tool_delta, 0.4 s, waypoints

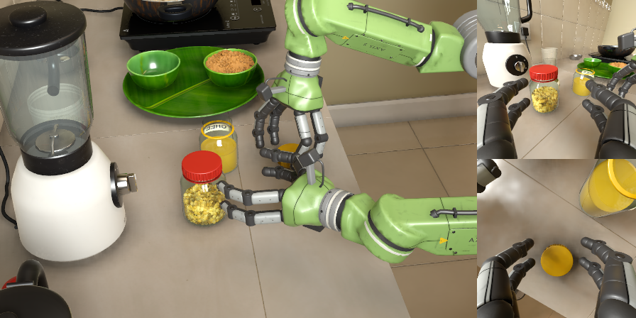R 58 759 1074, -18 97 -16, -64 1 76, 73, tips 18 -43 147, 18 46 147, -18 46 147, -18 -45 147. L -9 701 917, -78 11 61, 62 0 79, 90, tips 18 53 146, 18 -53 147, -18 -53 147, -18 53 146. Camera 786, -2 58 81, 100 3 0

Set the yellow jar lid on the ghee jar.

R498500507499500499469t500515500i500482500m500482500r500516500 L493512499504499500501t500500500i500499500m500500500r500501500
